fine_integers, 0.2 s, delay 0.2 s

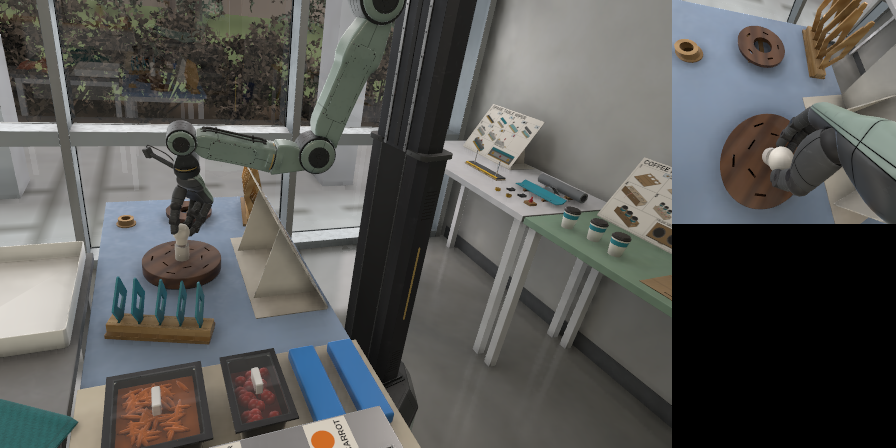R 528 -143 888, 37 23 -90, -75 -49 -44, 36, tips 18 29 148, 31 83 149, 8 84 150, -14 52 67. Base. Camera 815 974 1486, -52 -73 -44, -84 53 11
52822,-14301,88797,-24012,12993,-3118,3569,1757,2891,14830,3058,8292,14943,830,8447,14955,-1370,5150,6685,0,0,0

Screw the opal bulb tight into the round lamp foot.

52741,-14247,88793,-22538,15787,-3627,2110,2176,4488,14532,2982,7694,14801,830,7857,14689,-1368,5154,6677,-5,0,3
